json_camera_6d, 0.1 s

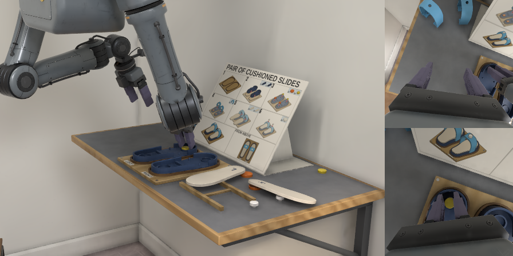R -18 48 1792, 21 75 63, 88 13 -45, 25. L -173 -96 1887, 32 79 52, 66 20 -72, 76. Base. Camera 1361, 1 -96 -26
{"right": {"position": [-0.018, 0.048, 1.792], "rotation": [0.420, -0.652, 0.631, 0.883, 0.134, -0.450], "gripper": 0.025}, "left": {"position": [-0.173, -0.096, 1.887], "rotation": [0.674, -0.577, 0.461, 0.665, 0.201, -0.719], "gripper": 0.076}, "base": [0.000, 0.000, 0.000]}

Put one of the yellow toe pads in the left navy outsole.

{"right": {"position": [-0.019, 0.048, 1.792], "rotation": [0.420, -0.652, 0.631, 0.883, 0.134, -0.450], "gripper": 0.040}, "left": {"position": [-0.173, -0.096, 1.887], "rotation": [0.674, -0.577, 0.462, 0.665, 0.201, -0.719], "gripper": 0.076}, "base": [0.000, 0.000, 0.000]}
